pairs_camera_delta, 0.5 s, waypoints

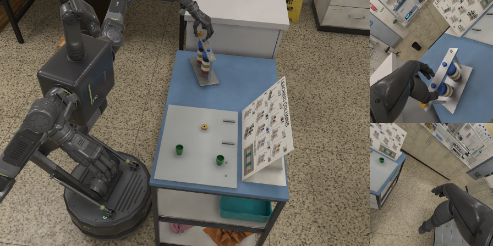R -269 125 1009, -4 65 76, 95 27 -18, 96, tips 15 -12 123, 21 106 124, 4 106 125, -13 107 122, -28 104 102. L 90 -462 1801, -3 65 76, -94 -27 20, 40, tips 15 -19 124, 24 -74 126, 6 -74 125, -10 -40 66, -21 -39 59. Base. Camera 1283, 3 -65 -76

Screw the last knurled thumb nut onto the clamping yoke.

R: position x=+0 y=+0 z=+0 rotation rx=+0.1 ry=+0.0 rz=+0.0 | L: position x=+4 y=+158 z=-118 rotation rx=+0.6 ry=-8.0 rz=-8.6 grip=+1 thumb thumb_x=+0 thumb_y=+0 thumb_z=+0 index index_x=+0 index_y=+0 index_z=+0 middle middle_x=+0 middle_y=+0 middle_z=+0 ring ring_x=+0 ring_y=+0 ring_z=+0 little little_x=+1 little_y=+0 little_z=+0 | base forward=+0 left=+0 turn_left=+0.0
